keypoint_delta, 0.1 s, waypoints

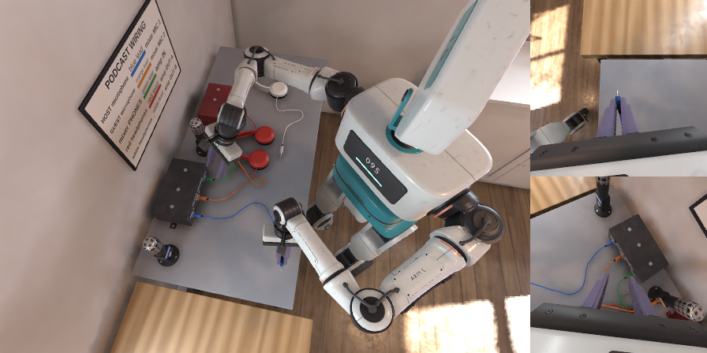R -183 858 463, -31 94 -11, -62 -12 78, 46. L 42 977 181, -3 95 -32, -100 -2 4, 10. Base. Camera 1854, -1 89 45, 100 1 0

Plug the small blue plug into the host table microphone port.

R501500500500500499500500499 L513472457493503516472504510 B500500500
